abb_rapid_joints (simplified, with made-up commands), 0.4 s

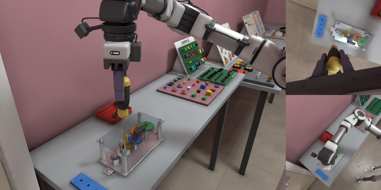R joints -20 107 -74 94 -72 104 -112, 411 470 1060, 1 1 -100, 78 -62 1, 33. Torso joints 590. Base. Camera 12 692 1275, 73 -52 -44, -58 -82 1
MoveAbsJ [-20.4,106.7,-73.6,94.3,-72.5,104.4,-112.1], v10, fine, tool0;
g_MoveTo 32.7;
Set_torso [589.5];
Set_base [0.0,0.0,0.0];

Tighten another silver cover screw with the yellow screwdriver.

MoveAbsJ [-20.3,106.3,-74.2,94.8,-72.9,103.8,-110.9], v20, fine, tool0;
g_MoveTo 23.6;
